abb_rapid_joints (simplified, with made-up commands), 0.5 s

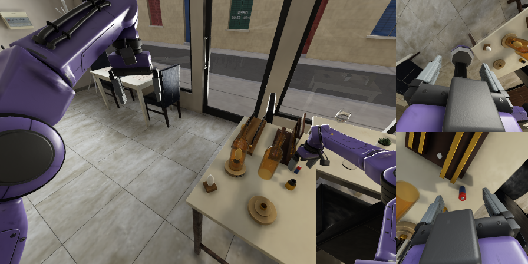R joints 104 62 48 54 90 84 141, 527 -599 53, 0 0 -100, 0 -100 0, 94. L joints 136 -8 27 27 40 -140 74, 578 91 456, 0 0 -100, 0 -100 0, 94. Torso joints 788. Base. Camera 135 -14 657, 77 -12 -62, -16 -99 0
T_ROB_R: MoveAbsJ [104.0,62.2,47.9,54.2,89.7,83.6,141.3], v10, fine, tool0;
T_ROB_R: g_MoveTo 94.0;
T_ROB_L: MoveAbsJ [135.7,-8.1,27.2,27.5,39.5,-139.5,74.1], v10, fine, tool0;
T_ROB_L: g_MoveTo 94.0;
Set_torso [788.5];
Set_base [0.0,0.0,0.0];

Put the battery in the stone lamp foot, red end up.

T_ROB_R: MoveAbsJ [104.0,62.4,47.8,54.3,89.6,83.5,141.4], v10, fine, tool0;
T_ROB_R: g_MoveTo 17.9;
